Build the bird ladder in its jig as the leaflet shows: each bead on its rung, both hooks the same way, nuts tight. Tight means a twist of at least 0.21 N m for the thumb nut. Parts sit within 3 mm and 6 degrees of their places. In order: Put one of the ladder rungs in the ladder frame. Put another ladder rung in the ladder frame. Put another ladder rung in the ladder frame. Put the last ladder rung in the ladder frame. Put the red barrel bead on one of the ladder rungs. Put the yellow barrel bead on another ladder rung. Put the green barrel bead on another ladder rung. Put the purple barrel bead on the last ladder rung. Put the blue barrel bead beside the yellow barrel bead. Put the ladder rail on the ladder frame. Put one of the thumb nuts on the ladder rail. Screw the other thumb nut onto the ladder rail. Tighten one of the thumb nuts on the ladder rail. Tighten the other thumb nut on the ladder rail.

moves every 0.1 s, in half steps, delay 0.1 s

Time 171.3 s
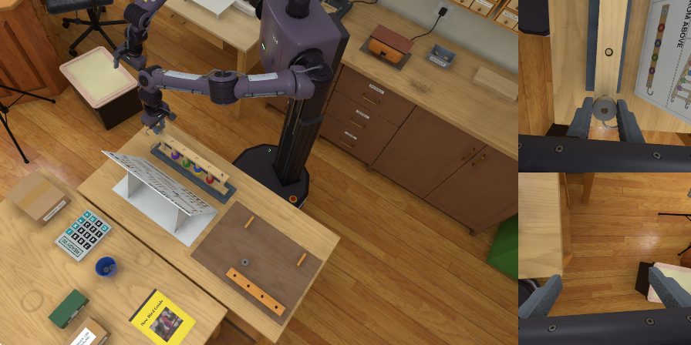C562 R390810520467594490417476551110e456724584 L428827465500600500442500418029e496732445

L508510500
L506512498
L506514498
L506508498
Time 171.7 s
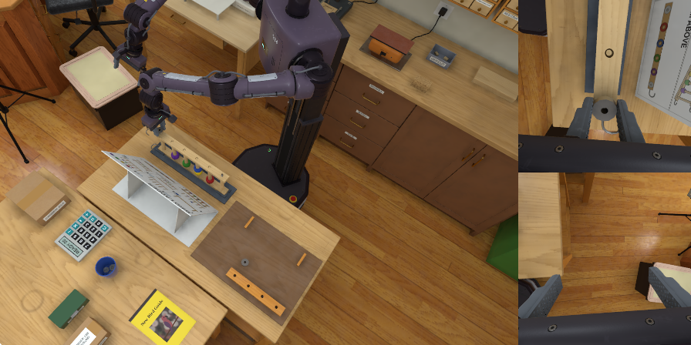C562 R390809520467594490417476551110e456724584 L428830465500600500442500418029e496734446

hold
hold
R504498498502494500460 L506500498500500500511
R504498498504488500460 L506498498500500500515
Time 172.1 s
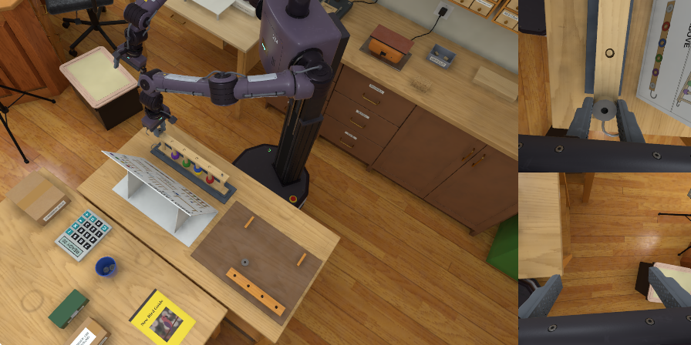C562 R390809520467594490417476550110e456724584 L428831465500600500442500418029e496735447

R502498498508480502460 L506484498
R500496498510472502500 L510466494
R502496498512468504500 L529452481500496504500
R504496498510468504460 L551450466498494506500
